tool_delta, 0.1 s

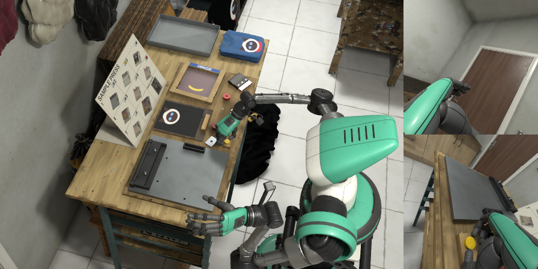R 160 1617 1245, -4 100 -1, -79 -4 -61, 16, tips 16 25 105, 17 67 107, 7 43 75, -10 40 66, -21 39 60. L 34 1182 674, -92 9 38, 38 44 82, 96, tips 15 12 123, 21 -106 124, 4 -106 125, -13 -107 122, -28 -104 102. Base. Camera 1640, 3 78 62, 100 -4 0

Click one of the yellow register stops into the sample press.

R500500509500501500495t501503502i500495500m500500500r500500500l500500500 L500501503500500500500 B500500500
